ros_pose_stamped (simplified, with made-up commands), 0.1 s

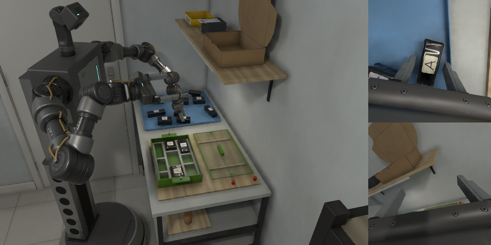R 536 -200 1435, 84 53 -7, 50 -82 -27, 110. L 491 490 865, 29 1 -96, 3 -100 0, 58. Base. Camera 719 -1170 1919, -11 83 -55, 99 13 0
right_pose: {position: {x: 0.5358, y: -0.2000, z: 1.4349}, orientation: {x: -0.724, y: -0.104, z: -0.623, w: 0.278}}
right_gripper: {position: 0.1100}
left_pose: {position: {x: 0.4913, y: 0.4899, z: 0.8654}, orientation: {x: -0.989, y: -0.015, z: -0.147, w: 0.002}}
left_gripper: {position: 0.0576}
base: {forward: 0.0000, left: 0.0000, turn_left: 0.000}

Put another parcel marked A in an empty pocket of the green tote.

right_pose: {position: {x: 0.5357, y: -0.2000, z: 1.4349}, orientation: {x: -0.724, y: -0.104, z: -0.623, w: 0.278}}
left_pose: {position: {x: 0.4911, y: 0.4898, z: 0.8651}, orientation: {x: -0.989, y: -0.015, z: -0.149, w: 0.002}}
left_gripper: {position: 0.0320}
